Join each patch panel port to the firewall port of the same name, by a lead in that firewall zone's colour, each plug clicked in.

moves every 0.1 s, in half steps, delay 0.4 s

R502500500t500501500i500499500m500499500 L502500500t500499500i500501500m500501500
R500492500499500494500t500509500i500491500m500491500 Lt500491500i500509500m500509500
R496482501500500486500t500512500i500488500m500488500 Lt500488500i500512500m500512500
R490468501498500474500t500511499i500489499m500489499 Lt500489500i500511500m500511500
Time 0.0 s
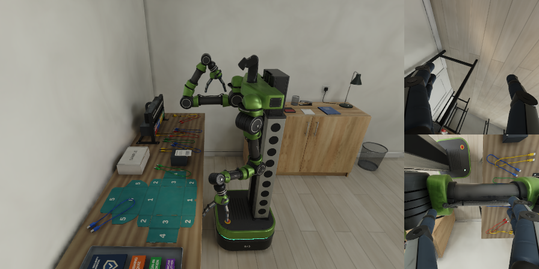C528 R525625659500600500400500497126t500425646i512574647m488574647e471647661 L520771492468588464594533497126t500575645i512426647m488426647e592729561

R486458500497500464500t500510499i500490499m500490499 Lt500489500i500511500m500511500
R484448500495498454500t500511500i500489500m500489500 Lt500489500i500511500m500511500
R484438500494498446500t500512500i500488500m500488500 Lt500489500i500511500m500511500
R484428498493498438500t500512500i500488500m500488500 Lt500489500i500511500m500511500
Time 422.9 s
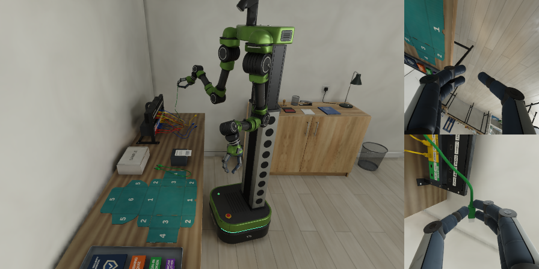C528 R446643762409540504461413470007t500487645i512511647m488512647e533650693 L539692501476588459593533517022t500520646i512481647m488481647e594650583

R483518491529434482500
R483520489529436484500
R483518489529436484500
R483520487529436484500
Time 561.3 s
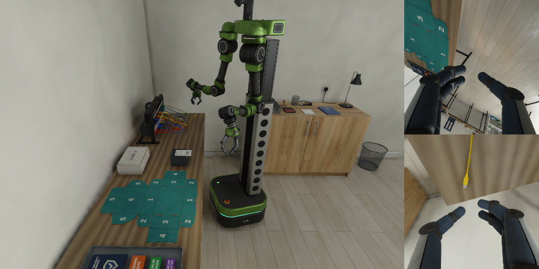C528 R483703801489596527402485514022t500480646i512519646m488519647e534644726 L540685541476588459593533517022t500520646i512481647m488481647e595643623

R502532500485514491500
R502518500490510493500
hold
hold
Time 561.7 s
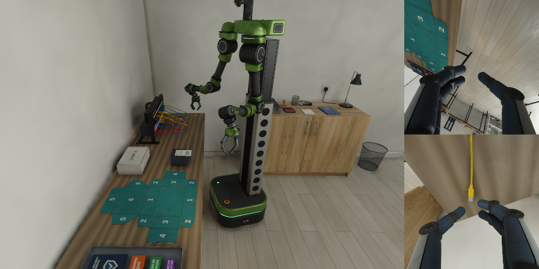C528 R483717801499599513405495531022t500480646i512519646m488519647e525639737 L540685541476588459593533517022t500520646i512481647m488481647e595643623

hold
hold
hold
R502498498
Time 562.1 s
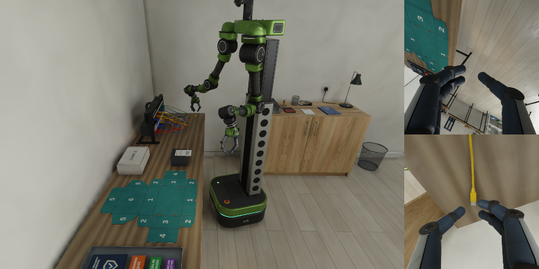C528 R483721801503600507407500536022t500480646i512519646m488519647e520635743 L540685541476588459593533517022t500520646i512481647m488481647e595643623

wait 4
R502496498
hold
hold
R502498498
hold
hold
R496516494500504502500
R491532489502510506500
R489548487502512506500
R491554489502510506500
R494552494
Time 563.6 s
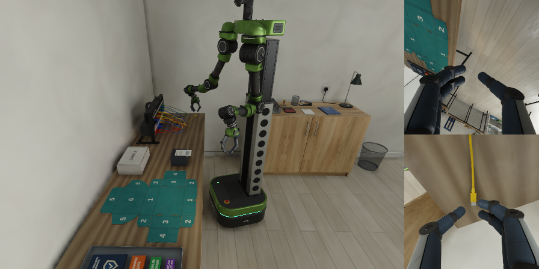C528 R483721801503600507407500536022t500480646i512519646m488519647e520635743 L540685541476588459593533517022t500520646i512481647m488481647e595643623

R496542496502504502500
R500526496
R502512498
hold
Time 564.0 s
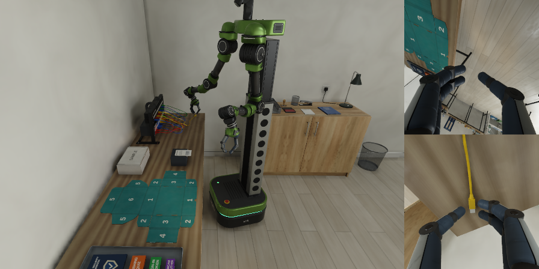C528 R481727799501600508409498541022t500480646i512519646m488519647e518634745 L540685541476588459593533517022t500520646i512481647m488481647e595643623

hold
hold
Rt500504500i500496500m500496500
Rm500495500
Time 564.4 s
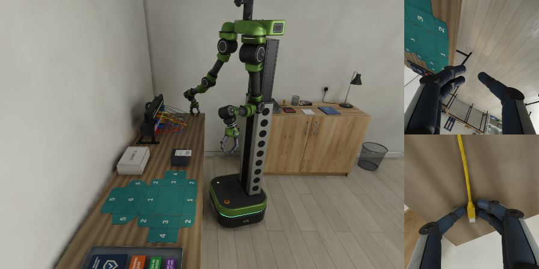C528 R480733799500600508410497542022t500480645i512519646m488519647e515631748 L540685541476588459593533517022t500520646i512481647m488481647e595643623

Rt500505500i500495500m500495500
Rt500505500i500495500m500495500
Rt500505500i500495500m500495500
Rt500500501i500495500m500499500
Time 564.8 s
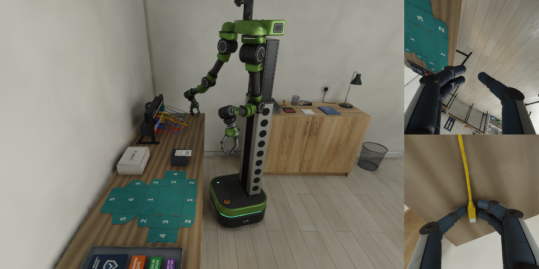C528 R481733799500600508410497543019t500482645i512518646m488518647e515631748 L540685541476588459593533517022t500520646i512481647m488481647e595643623

Rt500499500i500495500
Rt500504498i500498499m500496498
Rt500510496i500495498m500491497
Rt500515494i500492496m500488496
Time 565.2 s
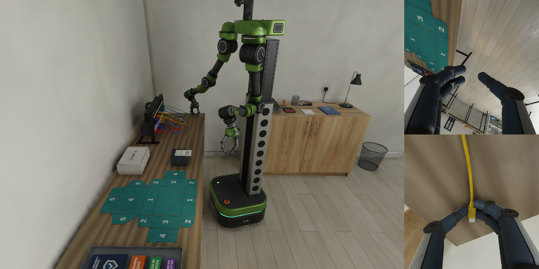C528 R481733799500600508410497542010t500486646i512512647m488514647e515631748 L540685541476588459593533517022t500520646i512481647m488481647e595643623

Rt500515493i500490495m500487495
hold
hold
hold
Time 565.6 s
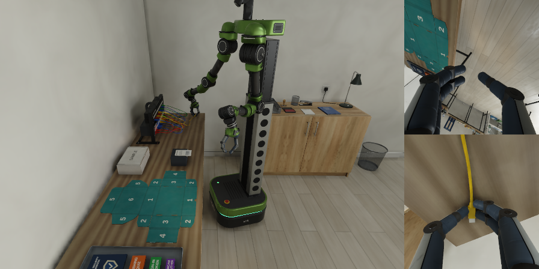C528 R480733799500600508410497542008t500487645i512511647m488513647e515631748 L540685541476588459593533517022t500520646i512481647m488481647e595643623

R502482500500498502500
R502462500500494502500
R502436500500484506500
R502414498499472510500
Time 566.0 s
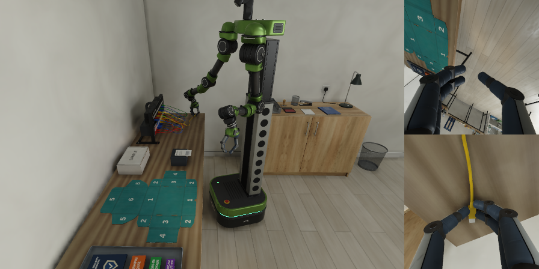C528 R480733799500600508410497542006t500488644i512511646m488513647e515631748 L540685541476588459593533517022t500520646i512481647m488481647e595643623

R502396496499456514500
R500384494501444518500
R497380490505436518500
R491378487507432518500
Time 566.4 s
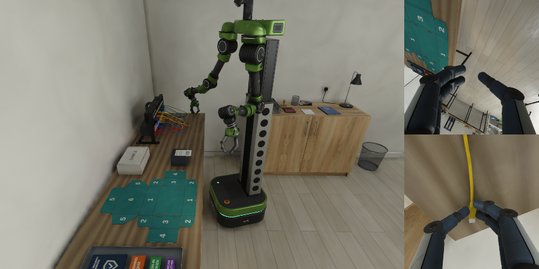C528 R480727799498600508408495538006t500488644i512511646m488513647e518634745 L540685541476588459593533517022t500520646i512481647m488481647e595643623

R485380483507430514500
R477382478505430512500
R466392470501430508500
R452404461500428504500
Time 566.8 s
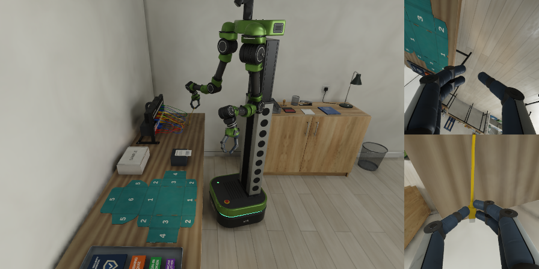C528 R479709798486599507401486509006t500488644i512511646m488513647e527640735 L540685541476588459593533517022t500520646i512481647m488481647e595643623

R437426448500428502500
R424446435500428500500
R415468424502430498500
R407484418504430498500
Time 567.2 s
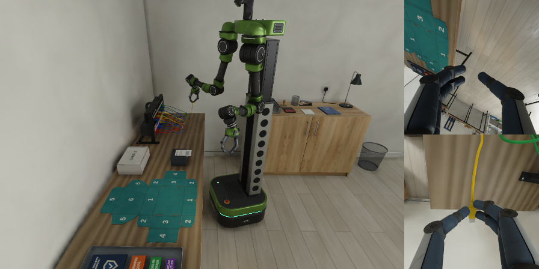C528 R475691795478598502406479472006t500488644i512511646m488513647e532643729 L540685541476588459593533517022t500520646i512481647m488481647e595643623

R403494414508430499500
R401496413508430499500
R397496419510430499500
R392496429512430497500
